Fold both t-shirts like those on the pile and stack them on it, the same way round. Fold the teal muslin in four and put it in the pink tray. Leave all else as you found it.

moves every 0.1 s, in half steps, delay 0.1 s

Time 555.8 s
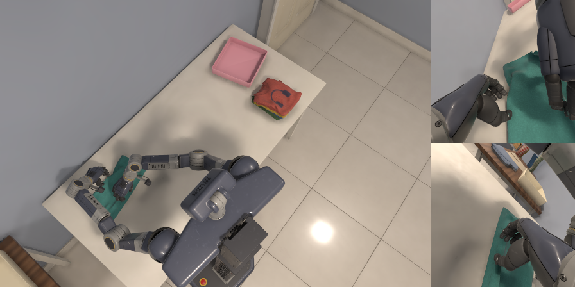C566 R395928371492600503439497420037t515521624i521573625m504573625r487573622l473576609e489884402 L364927390509600502476504403035t515478624i521428625m504428625r488428621l472427609e402882309

R504520498 L505520497500498500500
R503520501 L506518499
R503516501 L504514500
R502510499 L503510501
hold
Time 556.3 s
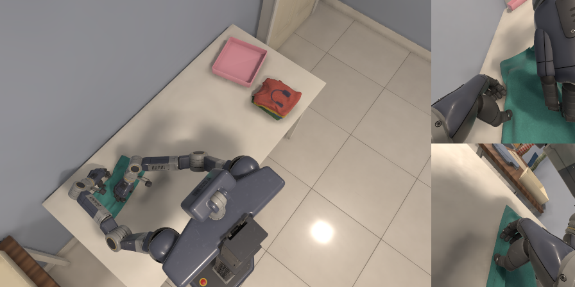C566 R395932371491600503439497421038t515521624i521573625m504573625r487573622l473576609e489885400 L365932390510600502477504403035t515478624i521428625m504428625r488428621l472427609e404883309

R503510501t501500501 L502506499t500499500
hold
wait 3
R503512501t501504500i500497500m500496500r500495500l500497500 L503506501t500496500i500504500m500505500r500504500l500504500
R502512499t500505500i500496500m500495500r500494500l500496500 Lt500495500i500505500r500505500
Rm500495500r500494500l500496500 L504506503m500505500r500505500l500505500
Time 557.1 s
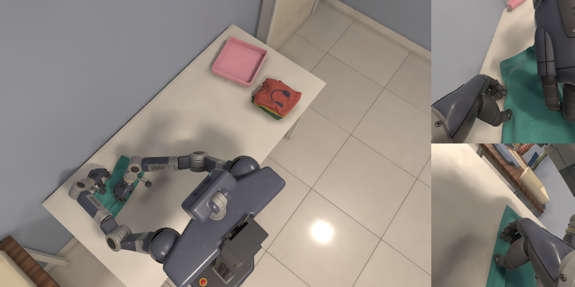C566 R395932371491600503439497421036t515521625i521571625m504571625r487571622l473574609e488885400 L365932390509600502477504403031t515477624i521430625m504431625r488430621l472429610e403883309

R501512497t500505500i500496500m500495500r500494500l500496500 Lt500496500i500505500m500505500r500505500l500505500
Rt501505500m500495500r500494500l500495500 Lt500496500i500505500m500505500r500505500l500506500
R501512497t501506500i500496501m500495500r500494500l500495500 L503506501t500496500i500505500m500505500r500505500l500506500
Rt501506500i500496501m500495500r500494500l500495500 L504506503t500496500i500505500m500506500r500505500l501506500
R503512496t501507500i500495500m500495500r500494500l500495500 Lt500495500i500505500m500506500r500505500l501506500
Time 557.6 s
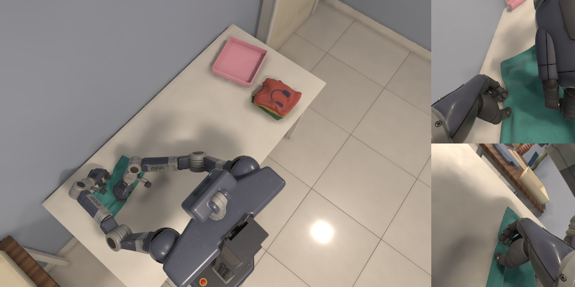C566 R394932370491600503439497421026t513524625i521566626m504563626r487561622l473567609e488885400 L365932390509600502477504403019t515472624i521438625m504439626r488438622l472437610e403883309

R503512496t502507500i500493500m500494500r500494499l500495500 Li500505500m500506500r500505500l500506500
R503512496t502507500i500493500m500494500r500494499l500494500 L503506501t499495500i500506500m500506500r500505500l500506500
R501512497t502508500i500493500m500494500r500494500l500494500 L504506503t499495500i500506500m500506500r500505500l500506500
R503512496t502508499i500492499m500494499r500495500l500494500 Lt499494500i500506500m500506500r500505500l500506500
R503512496t502508499i500493499m500494499r500495500l500494500 Lt499494500i500507499m500506500r500505500l500505499
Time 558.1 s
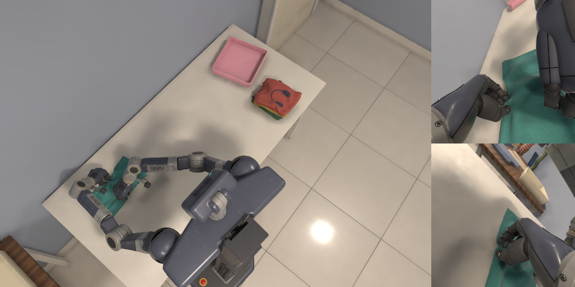C566 R394932370491600503439497421009t513531625i521557626m504554626r487552622l472558609e488884400 L365932391509600502477504403005t515467625i521445626m504448626r488446622l472447610e403883310

R503512496t502508499i500493499m500494499r500496500l500494500 L503506501t500493499i500508498r500505500
Rt502504500i500495499m500495500l500494500 Li500505498m500502499r500505500
Rt502502500i500497500m500499500 L503506501t501487496i499508497m500504498
Rt502509498i500496499m500497499 Lt501482494i499509496m501505497
Rt503515496i499493498m500496498 Lt501480494i499509497m501506497
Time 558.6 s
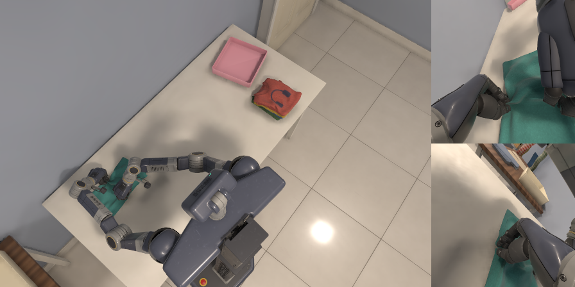C566 R393932369491600503439497421000t513535625i521550625m504550626r487547622l472550610e487884399 L365932391509600502477504403000t515466625i521451625m503451626r487453622l472451609e403883310

Rt503518494i499492497m500495497
Rt503518494m501494497
hold
hold
R506506499 L502500499
R506498499 L502494499
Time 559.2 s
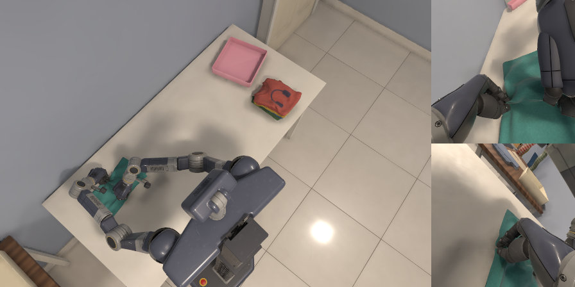C566 R393932369491600503439497421000t513537625i521548625m504551626r487547622l472549610e487884399 L365932391509600502477504403000t515464625i521449626m504451626r488453622l472451609e403883310

R506488499 L502484499
R505478502 L503476496
R505472502 L503472496
R505470502 L504474498
R504472503 L502474499
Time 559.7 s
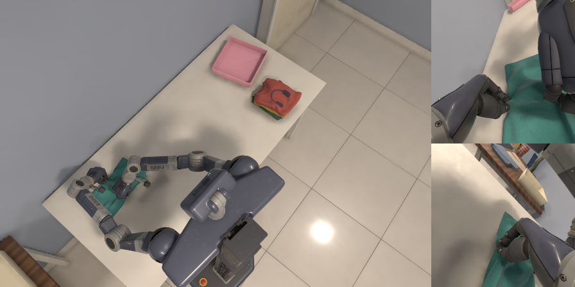C566 R394927369491600503439497420000t514539624i520546624m504551626r487547622l472549610e488884400 L365927391510600502477504403000t515464625i521450626m504451627r488453622l472451609e403883309

R504472503 L501474497
R504472500 L501472497
R504474500 L501474497
R504478500 L502480499
R504486500 L503486501
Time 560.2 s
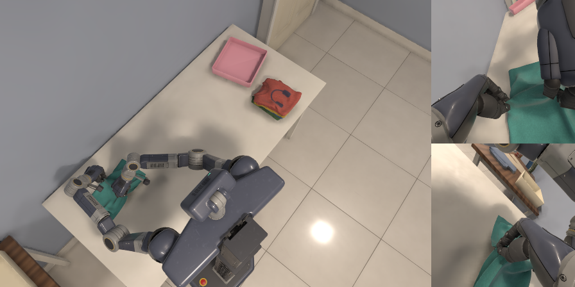C566 R394920370491600503439497421000t513539624i520546624m504551626r487547622l472549610e487882402 L364920390509600502477504403000t515464625i521450626m504451627r488453622l472451609e402881308

R503492501 L503492501
hold
hold
hold
R504496498 L504496498
R502488499e499486503 L504488498e496482500
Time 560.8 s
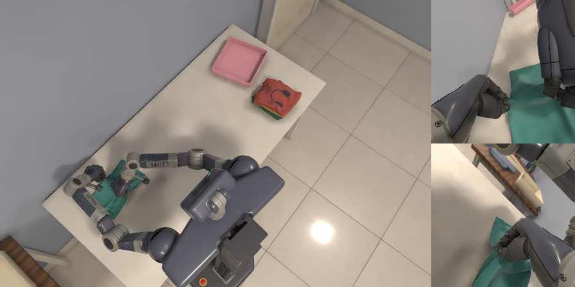C566 R394919370492600502439497421000t513539624i520546624m504551626r487547622l472549610e487882402 L364919390510600502477504403000t515464625i521450626m504451627r488453622l472451609e401880309

R503478501e499474503 L504476500e496470502
R503466501e499464503 L503466501e498460505
R504458500e498460501 L504458500e498456505
R503448501e498454501 L504448498e495452504
R502446499e498454501 L504446498e496452506
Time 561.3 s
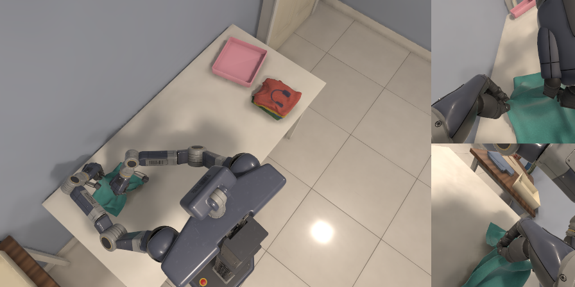C566 R394910370492600502439497421000t513539624i520546624m504551626r487547622l472549610e487874403 L364910390510600502477504403000t515464625i521450626m504451627r488453622l472451609e401873308

R504452498e498456501 L502452499e498454505
R504458498e500458500 L503458501e498454505
R503460501e500458500 L504458500e498454505
R503458501e499458498 L504456500e498454505
R504456500e499458498 L504456498e498454505
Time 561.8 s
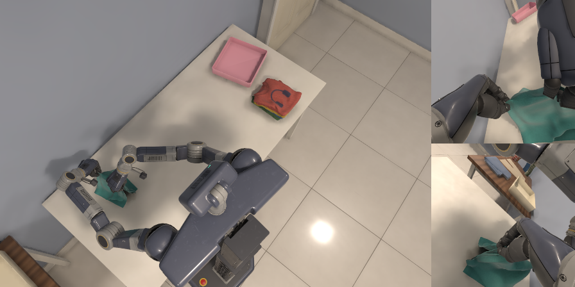C566 R394898370491600502439497421000t513539624i520546624m504551626r487547622l472549610e487862403 L364898390510600502477504403000t515464625i521450626m504451627r488453622l472451609e400861308

R504454498e498456501 L504454498e498454505
R502458499e498456501 L504458498e498456505
R503460501e500458500 L503460501e499456507
R504458500e500458500 L503456501e499454507
R504454500e500458500 L504454500e498454505
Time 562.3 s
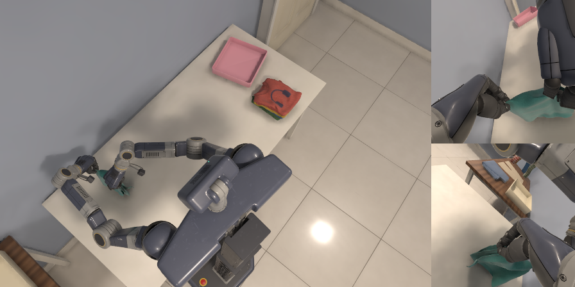C566 R394886370491600502439497421000t513539624i520546624m504551626r487547622l472549610e487851403 L364886390510600502477504403000t515464625i521450626m504451627r488453622l472451609e401849308

R504456500e497458499 L504456498e498454505
R502458499e497458499 L504458498e498454505
R502458499e497458499 L504458500e498454505
R503462501e500458500 L504462500e498456505
R504470500e502462499 L504470498e501458506
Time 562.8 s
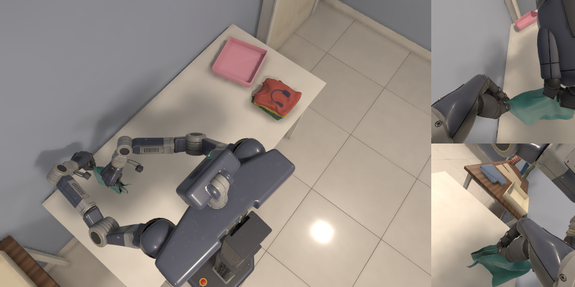C566 R394874370491600502439497421000t513539624i520546624m504551626r487547622l472549610e487839403 L364875390510600502477504403000t515464625i521450626m504451627r488453622l472451609e400838308

R504482500e501476497 L504482498e501472506
Re499492498
hold
L503496501
hold
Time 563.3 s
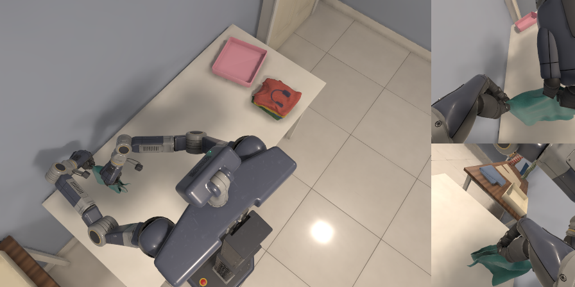C566 R394872370492600503439497421000t513539624i520546624m504551626r487547622l472549610e487834403 L364872390510600502477504403000t515464625i521450626m504451627r488453622l472451609e401833308

hold
hold
hold
hold
hold
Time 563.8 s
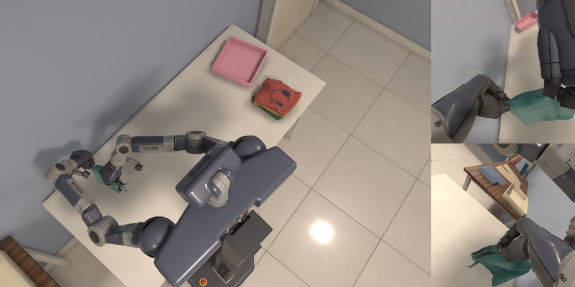C566 R394872370492600503439497421000t513539624i520546624m504551626r487547622l472549610e487834403 L364872390510600502477504403000t515464625i521450626m504451627r488453622l472451609e401833308

hold
hold
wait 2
B500499500
B500496500
B501490500
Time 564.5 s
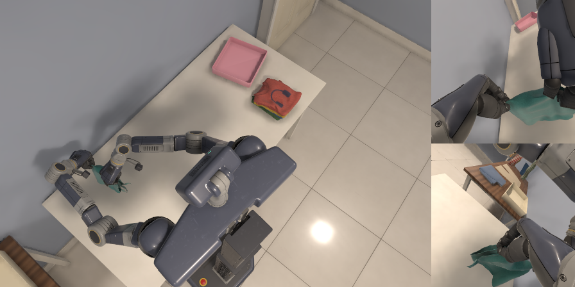C566 R394872370492600503439497421000t513539624i520546624m504551626r487547622l472549610e487834403 L364872390510600502477504403000t515464625i521450626m504451627r488453622l472451609e401833308

B501484500
B502479500
B502473500
B502468500
B503463500
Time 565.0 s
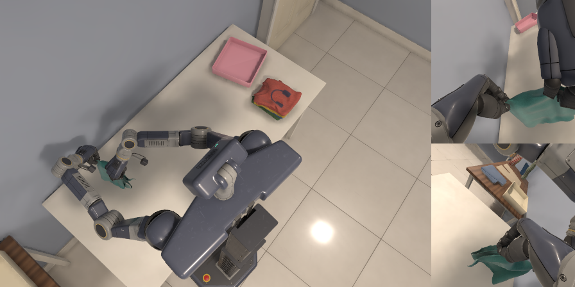C566 R401872377492600503439497421000t513539624i520546624m504551626r487547622l472549610e494834410 L371872398510600502477504403000t515464625i521450626m504451627r488453622l472451609e407833315

B503459500
B503455500
B504451500
B504446500
B504442500
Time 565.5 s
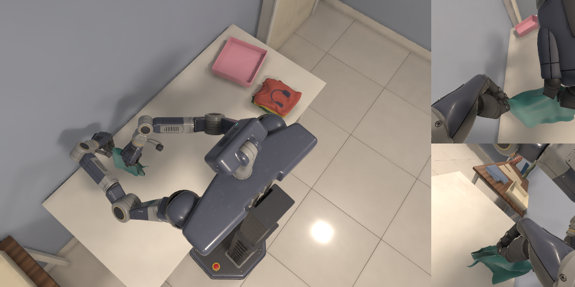C566 R416872395492600503439497421000t513539624i520546624m504551626r487547622l472549610e509834428 L386872415510600502477504403000t515464625i521450626m504451627r488453622l472451609e423833333

B504439500
B505437500
B505434500
B505432500
B505430500
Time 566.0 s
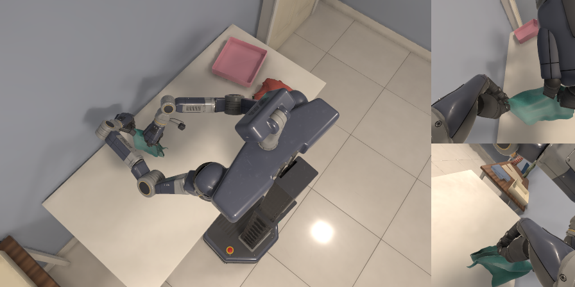C566 R439872420492600503439497421000t513539624i520546624m504551626r487547622l472549610e532834453 L409872441510600502477504403000t515464625i521450626m504451627r488453622l472451609e446833359

B506429500
B506428500
B505427500
B505427500
B505428500
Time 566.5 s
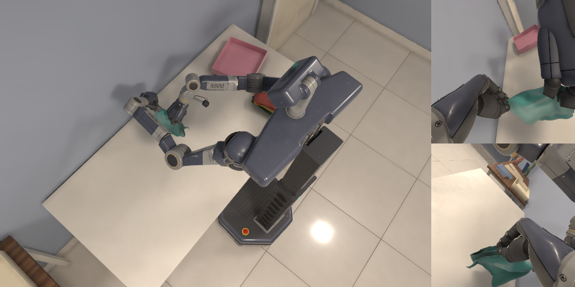C566 R465872450492600502439497421000t513539624i520546624m504551626r487547622l472549610e558834483 L435872471510600502477504403000t515464625i521450626m504451627r488453622l472451609e472833388

B505429500
B505430500
B506431500
B505434500
B505436500
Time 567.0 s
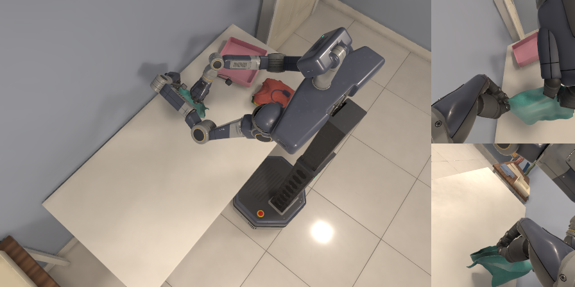C566 R492872480491600503439497420000t513539624i520546624m504551626r487547622l472549610e584834512 L462872500510600502477504403000t515464625i521450626m504451627r488453622l472451609e498833418

B505439500
B504442500
B504446500
B504450500
B503454500
